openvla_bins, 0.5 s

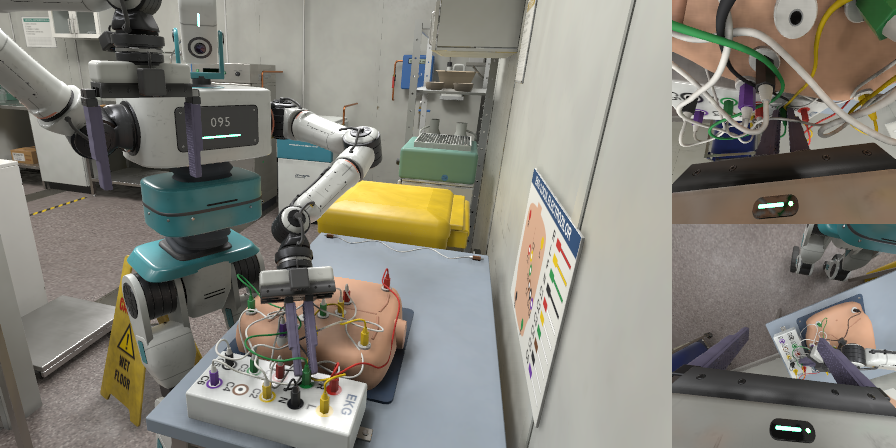R -287 -78 676, -3 94 34, 73 -21 65, 128. L -50 236 706, 14 90 -41, 97 -5 23, 14. Base. Camera 538, 3 -94 -34

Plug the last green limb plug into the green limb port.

128 128 128 128 128 128 255 129 114 123 128 128 128 1 128 128 128
